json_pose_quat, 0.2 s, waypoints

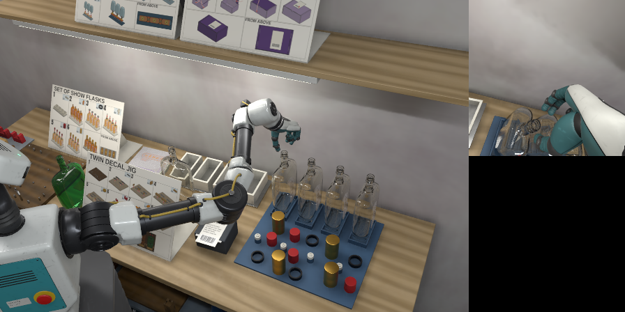R 385 -758 327, 0 0 -100, 52 -86 0, 41, tips 15 19 124, 24 75 125, 6 75 125, -10 40 66, -22 39 60. Base. Camera -797 -424 1328, 76 -10 -65, -20 -98 -8
{"arm": {"position": [0.385, -0.758, 0.327], "rotation": [0.002, -0.964, -0.268, 0.000], "gripper": 0.041, "thumb": [0.015, 0.019, 0.124], "index": [0.024, 0.075, 0.125], "middle": [0.006, 0.075, 0.125], "ring": [-0.010, 0.040, 0.066], "little": [-0.022, 0.039, 0.060]}, "base": [0.000, 0.000, 0.000]}

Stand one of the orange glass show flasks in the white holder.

{"arm": {"position": [0.385, -0.759, 0.309], "ring": [-0.010, 0.040, 0.067], "little": [-0.021, 0.039, 0.060]}}
